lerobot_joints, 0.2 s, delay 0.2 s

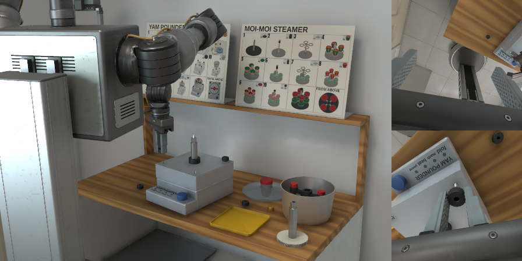R joints 101 0 -126 100 -53 5 -136, 468 -46 184, 0 0 -100, 59 81 0, 23. L joints 143 17 -139 72 -84 55 125, 559 297 590, 0 0 -100, 0 -100 0, 110. Torso joints 926. Camera -965 -808 703, 88 39 -27, 39 -92 -3
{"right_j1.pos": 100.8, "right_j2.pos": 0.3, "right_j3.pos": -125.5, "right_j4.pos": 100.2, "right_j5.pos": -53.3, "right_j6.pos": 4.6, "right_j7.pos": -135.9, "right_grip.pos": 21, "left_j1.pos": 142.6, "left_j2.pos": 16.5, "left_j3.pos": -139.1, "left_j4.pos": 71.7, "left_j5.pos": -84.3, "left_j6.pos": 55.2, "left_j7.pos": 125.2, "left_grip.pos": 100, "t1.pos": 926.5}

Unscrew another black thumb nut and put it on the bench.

{"right_j1.pos": 93.5, "right_j2.pos": -3.6, "right_j3.pos": -118.7, "right_j4.pos": 94.0, "right_j5.pos": -61.0, "right_j6.pos": 1.5, "right_j7.pos": -90.7, "right_grip.pos": 0, "left_j1.pos": 142.6, "left_j2.pos": 16.5, "left_j3.pos": -139.0, "left_j4.pos": 71.8, "left_j5.pos": -84.3, "left_j6.pos": 55.1, "left_j7.pos": 125.3, "left_grip.pos": 100, "t1.pos": 926.4}
